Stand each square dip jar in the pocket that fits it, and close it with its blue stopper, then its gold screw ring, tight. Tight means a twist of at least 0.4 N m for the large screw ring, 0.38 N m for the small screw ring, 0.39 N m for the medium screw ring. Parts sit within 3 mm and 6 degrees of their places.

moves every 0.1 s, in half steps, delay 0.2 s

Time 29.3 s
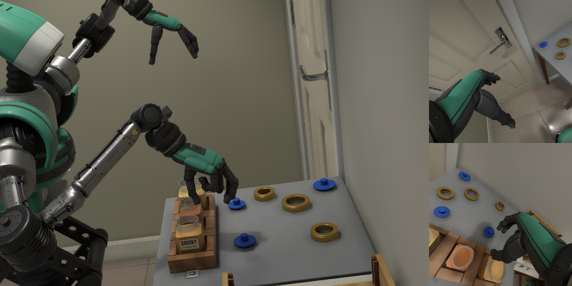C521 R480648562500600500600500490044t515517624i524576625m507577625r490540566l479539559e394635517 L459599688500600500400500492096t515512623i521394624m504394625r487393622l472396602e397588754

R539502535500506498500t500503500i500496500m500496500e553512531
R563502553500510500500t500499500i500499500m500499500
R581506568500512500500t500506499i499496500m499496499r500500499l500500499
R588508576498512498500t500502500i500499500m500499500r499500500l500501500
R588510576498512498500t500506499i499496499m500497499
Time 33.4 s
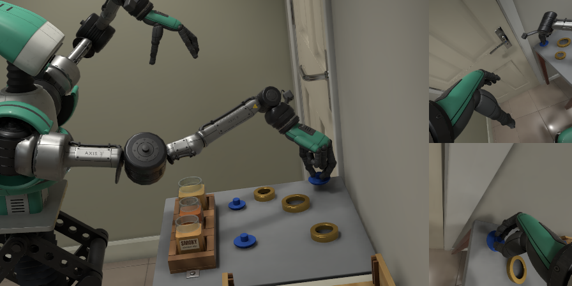C521 R541666616500600500591500459010t515533624i523558625m506558625r490540561l479540555e444631587 L459600688500600500400500492096t515512623i521394624m504394625r487393622l472396602e397588754

R389456476t501509498r500501498l500501498
R385458476i500497499r499501498l500501498
R385460474r499501498
R385462474t500508498i499496499e475516440
R385464474r500501498l500501499e475504440
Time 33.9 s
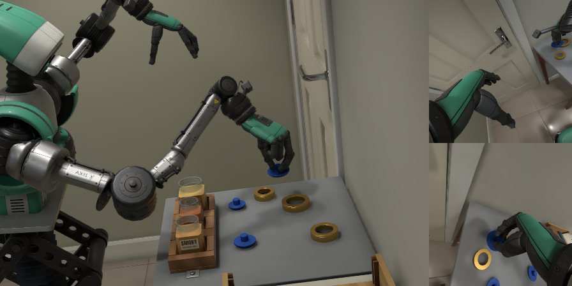C521 R515655610502600500591499459009t516534624i524558625m506558626r490542558l479541552e438642566 L459599688500600500400500492096t515512623i521394624m504394625r487393622l472396602e397588754

R385466474e478462416
R383468474e478422398
R381472472500500504500e472406399
R387478472e466416417
R401486476e465436437
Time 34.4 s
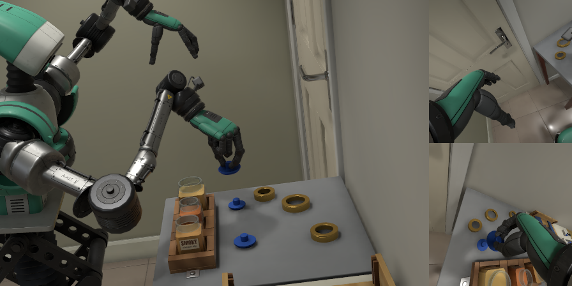C521 R486646604502600500591498459009t515534624i523558625m506558626r490543556l478542551e432637547 L459600688500600500400500492096t515512623i521394624m504394625r487393622l472396602e397588754

R422496482e469458457
R450500489500500504500e479472472
R472506495e488482484
R488508498e494488492
Re496488494
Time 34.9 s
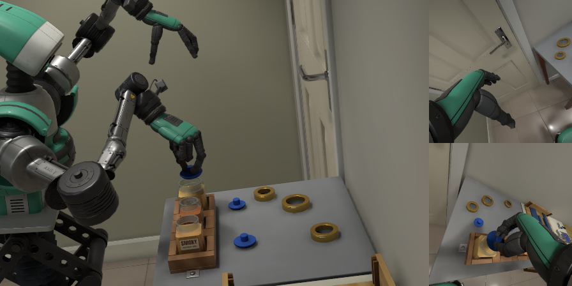C521 R466644600501600500591499459009t515534624i523558625m506558626r490543556l478542551e424623531 L459599688500600500400500492096t515512623i521394624m504394625r487393622l472396602e397588754

hold
Re498490496
hold
hold
hold
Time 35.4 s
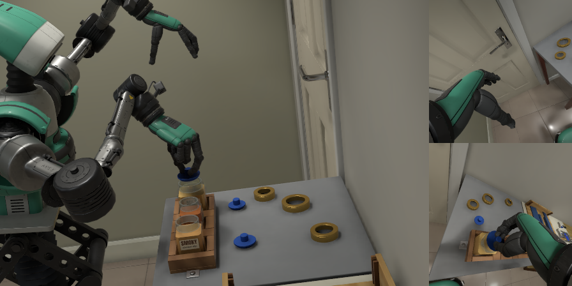C521 R465645600500600500591500459009t515534624i523558625m506558626r490543556l478542551e423620530 L459599688500600500400500492096t515512623i521394624m504394625r487393622l472396602e397588754

R500508500
R498516502e498496498
R498522502e496492496
R500522500e494492492
R500522500
R498526500500500502500
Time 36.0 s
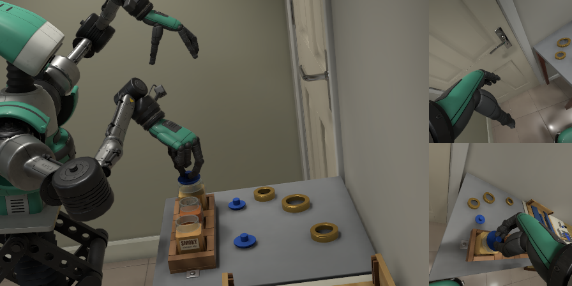C521 R465648600500600500591500459009t515534624i523558625m506558626r490543556l478542551e422619529 L459600688500600500400500492096t515512623i521394624m504394625r487393622l472396602e397588754

R500528500
R500534500
R500536498
hold
hold
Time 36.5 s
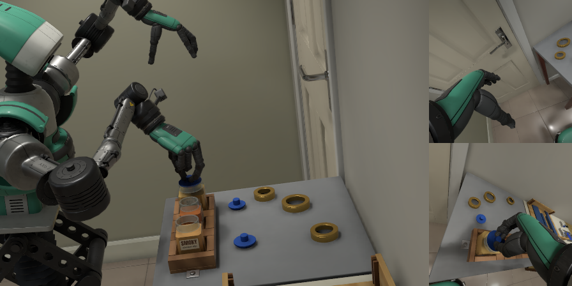C521 R465650600501600501591499459009t515534624i523558625m506558625r490543556l478542551e421619529 L458599688500600500400500492096t515512623i521394624m504394625r487393622l472396602e397588754

hold
hold
R500526498
R500518498
R500510498
R500502500
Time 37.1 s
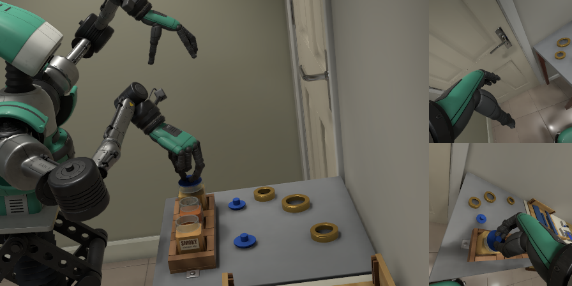C521 R465650600501600501591500459009t516534624i523558625m506558625r490543556l478542551e421619529 L458599688500600500400500492096t515512623i521394624m504394625r487393622l472396602e397588754

R500498500
R500494500
hold
hold
R498496500
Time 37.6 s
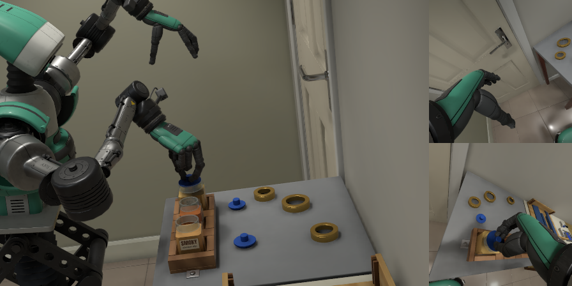C521 R465649600500600500591500459009t515534624i523558625m506558626r490543556l478542551e422619529 L459599688500600500400500492096t515512623i521394624m504394625r487393622l472396602e397588754

hold
hold
R500500500i500497499
R500504500t500503499i500499500m500498499
Rt500499500i500501500m500501500
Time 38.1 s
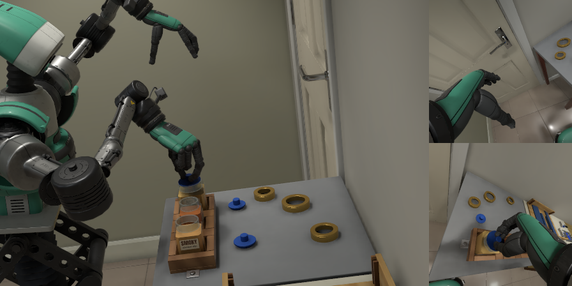C521 R465649600500600500591500459009t516534624i523558625m506558626r490543556l478542551e422619529 L459599688500600500400500492096t515512623i521394624m504394625r487393622l472396602e397588754

hold
Rt500498500i500502500m500502500
Rt500498500i500502500m500503500
Rt500496500i500504500m500505500
Rt500493500i500506500m500509500r500500503l501498502
R500500500t500492500m500507500r500499504l500499503
Rm500504500r500498507l501498506
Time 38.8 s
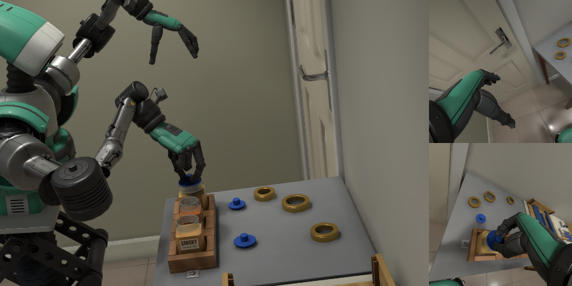C521 R465650600500600500591500459015t516531624i523561625m506561625r490543556l478542551e422619529 L459599688500600500400500492096t515512623i521394624m504394625r487393622l472396602e397588754

Rt499498500r500499504
R500488500t500502500r500500504l500500503
R502472498r500500502l500500502e502480500
R518472476m500499500r500500502l500500502e484468484
R539488445t500501500r500500502e459478465
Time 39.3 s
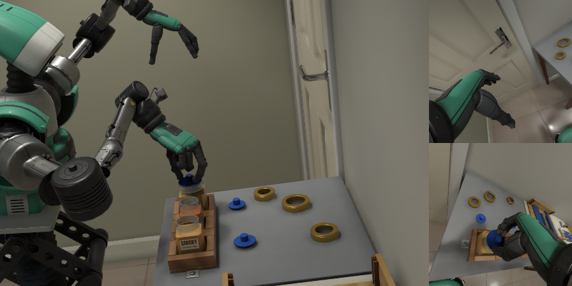C521 R465649600500600500591500459028t515524624i524566625m506567625r490541563l479539557e422619529 L459599688500600500400500492096t515512623i521394624m504394625r487393622l472396602e397588754

R554510421r500500502e443494455
R560526411r500499501
R560538411
R560542413
R560548417
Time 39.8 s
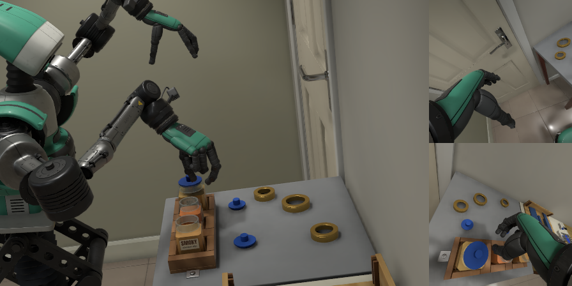C521 R475648586499600500591501459025t515526624i524566625m506566625r490541566l478539559e413615522 L459599688500600500400500492096t515512623i521394624m504394625r487393622l472396602e397588754

R558550417
R549548429
R537542445
R523532468
R512522484
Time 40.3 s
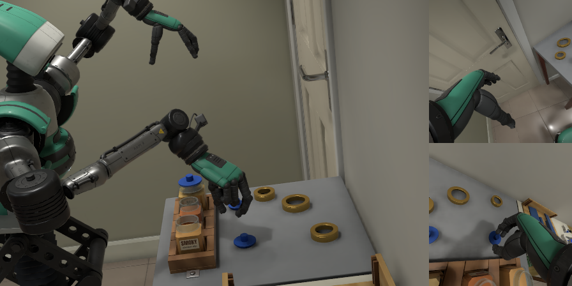C521 R489659565499600500591501459025t515526624i524566625m506566625r490540566l478539559e404618517 L459599688500600500400500492096t515512623i521394624m504394625r487393622l472396602e397588754

R504512494
R502506498
hold
R500502500
hold
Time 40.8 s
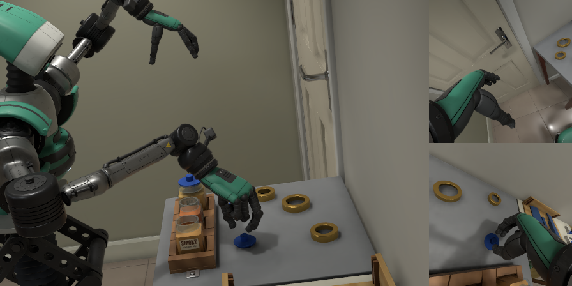C521 R492665561500600500591500459025t515526624i524566625m506566625r490540566l478539559e403619517 L459599688500600500400500492096t515512623i521394624m504394625r487393622l472396602e397588754

hold
hold
R500510500
R498522502
R498528502
R500526500t500503500i500497500m500497500
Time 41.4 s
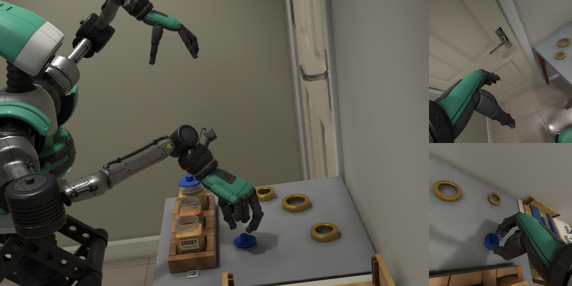C521 R493666561500600500591500459025t515526624i524566625m506566625r490540566l478539559e403619517 L459599688500600500400500492096t515512623i521394624m504394625r487393622l472396602e397588754

R500518500t500505500i500495500m500495500
R500512500i500495500m500495500
Rt500505500i500495500m500495500
Rt500504500i500495500m500495500
Rt499505500i500495500m500499500
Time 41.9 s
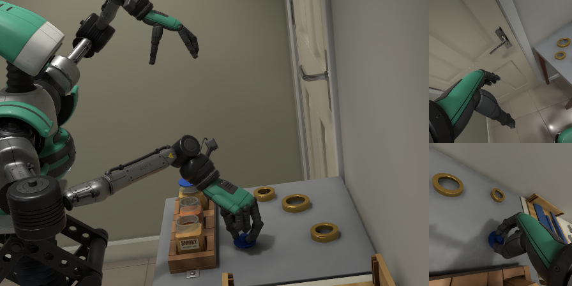C521 R492671561500600500591500459018t515530624i524563625m506563625r490540566l478539559e403620517 L459599688500600500400500492096t515512623i521394624m504394625r487393622l472396602e397588754

Rt499505500m500501500
Rt500504499i500498499m500498499
Rt501508497i499497498m500494498r500500497l500500498
Ri499496498l501500497
R500492500t500506498i499496499r500500497
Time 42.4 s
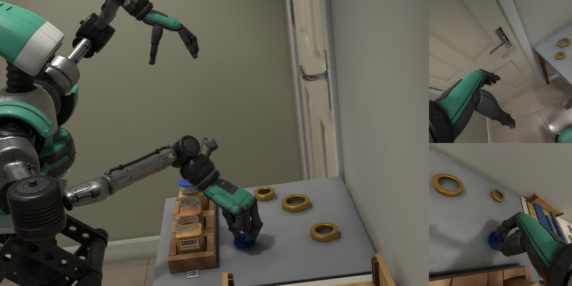C521 R493671561500600500591500459011t515533625i524558626m506561626r490540566l478539559e403620517 L459599688500600500400500492096t515512623i521394624m504394625r487393622l472396602e397588754

R498474500t500507498r500500497l501501498
R494444498r500500497l500500498
R488418496r500500497l500500498
R472402493t501508498i499496499r500500497l500500498
R452402487r500501498l500501498
